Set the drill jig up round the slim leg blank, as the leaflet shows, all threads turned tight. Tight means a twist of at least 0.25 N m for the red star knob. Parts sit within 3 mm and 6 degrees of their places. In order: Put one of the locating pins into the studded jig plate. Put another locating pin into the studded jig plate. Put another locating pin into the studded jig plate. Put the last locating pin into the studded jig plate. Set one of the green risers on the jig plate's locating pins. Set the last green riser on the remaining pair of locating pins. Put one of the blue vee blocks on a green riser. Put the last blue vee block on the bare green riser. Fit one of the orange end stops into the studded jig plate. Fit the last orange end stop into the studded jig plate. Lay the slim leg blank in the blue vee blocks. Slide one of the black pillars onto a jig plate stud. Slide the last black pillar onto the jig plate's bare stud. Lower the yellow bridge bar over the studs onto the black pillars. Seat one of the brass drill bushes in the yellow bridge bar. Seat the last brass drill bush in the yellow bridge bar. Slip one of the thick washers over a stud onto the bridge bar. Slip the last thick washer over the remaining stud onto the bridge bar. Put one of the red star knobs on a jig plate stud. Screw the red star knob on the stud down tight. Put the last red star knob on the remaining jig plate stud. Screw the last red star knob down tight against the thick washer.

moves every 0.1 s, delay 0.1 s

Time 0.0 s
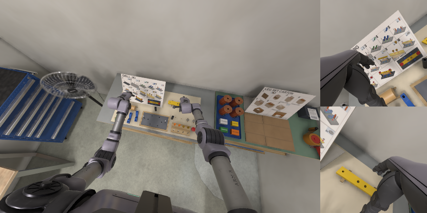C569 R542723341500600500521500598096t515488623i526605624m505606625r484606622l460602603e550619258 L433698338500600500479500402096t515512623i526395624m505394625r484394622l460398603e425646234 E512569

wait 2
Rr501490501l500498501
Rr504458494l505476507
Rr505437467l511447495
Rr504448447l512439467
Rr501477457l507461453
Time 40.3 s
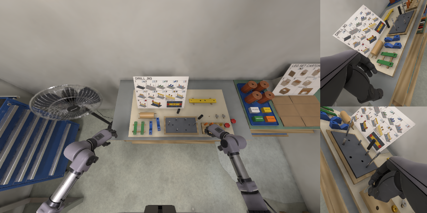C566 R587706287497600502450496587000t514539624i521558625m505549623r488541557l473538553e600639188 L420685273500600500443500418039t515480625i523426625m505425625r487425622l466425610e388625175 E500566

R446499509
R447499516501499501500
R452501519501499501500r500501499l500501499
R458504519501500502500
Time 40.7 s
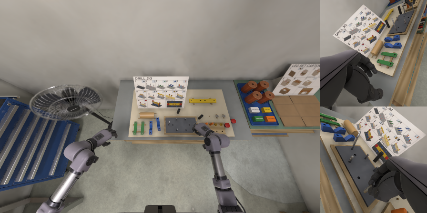C566 R564706292496600504450494586000t514539624i521558625m505549623r488542556l472539551e575650189 L420685273500600500443500418039t515480625i523426625m505425625r487425622l466425610e388625175 E500566

R473510513
R488514506
R497512501
R500506500
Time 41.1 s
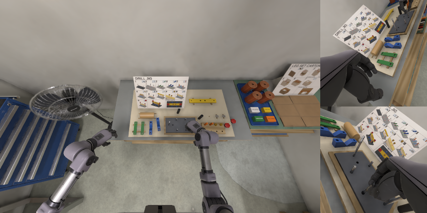C566 R554710296494600504450493586000t514539624i521558625m505549623r488543556l472540551e560653195 L420685273500600500443500418039t515480625i523426625m505425625r487425622l466425610e388625175 E500566

R500503501
R501501500
hold
hold
hold
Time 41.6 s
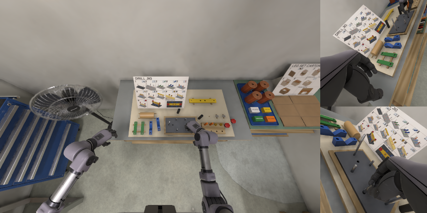C566 R554712296494600504450493586000t514539624i521558625m505549623r488543556l472540551e560653196 L420685273500600500443500418039t515480625i523426625m505425625r487425622l466425610e388625175 E500566

R500502501
R500505501
R500506501
R500506500
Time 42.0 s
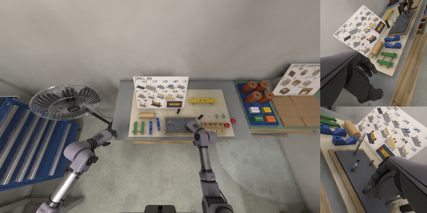C566 R554713296494600504450493586000t514539624i521558625m505549623r488543556l472540551e560653196 L420685273500600500443500418039t515480625i523426625m505425625r487425622l466425610e388625175 E500566

hold
R500501500
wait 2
R500504500
R500507500t502507498i499492498
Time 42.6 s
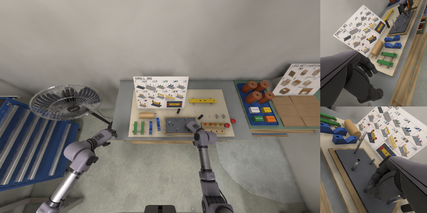C566 R554714296494600505450493586000t514539624i521558625m505549623r488543556l472540551e560653196 L420685273500600500443500418039t515480625i523426625m505425625r487425622l466425610e388625175 E500566

Rt501503499i500497499
Rt500499500i500501500m500501500
hold
R500501500t500499500i500501500m500502500
